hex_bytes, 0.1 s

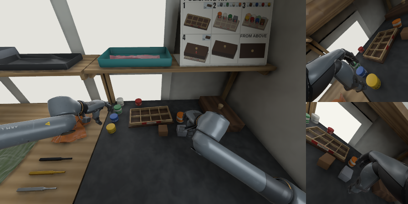R 172 446 374, 0 98 18, 3 -18 98, 75, tips 17 2 124, 28 94 126, 6 93 125, -13 41 66. L -256 440 438, 9 98 19, -39 21 -90, 68, tips 17 -5 124, 27 -89 125, 6 -90 125, -13 -40 67. Base. Head 3 38. Camera 565, 0 62 79, 100 0 0

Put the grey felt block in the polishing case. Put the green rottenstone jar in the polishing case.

80183882B81D81B8044437FD7EB80380181A8028008008008008008007BF75F8478167FC8106DA80178A8027FE83380080082F7F37FF8007E8800800800800800
